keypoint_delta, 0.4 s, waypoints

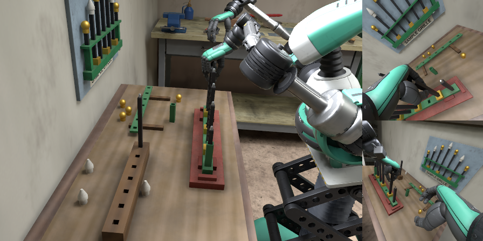R 174 337 1320, -5 91 -42, -87 -24 -42, 43, tips 15 18 124, 24 75 126, 6 76 125, -10 41 66, -21 39 60. L 125 406 1067, 0 100 -2, 100 0 -4, 2, tips 15 -34 124, 16 -56 126, 6 -45 63, -10 -43 56, -22 -42 51. Base. Camera 615, 2 48 88, 100 -5 0

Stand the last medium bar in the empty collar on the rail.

R501500500501501501494498497t500500500i500500500m500501500r500500500l500500500 L499511500497500500506500500t501491498i501508497m500500500r500500501l500500500 B500500500
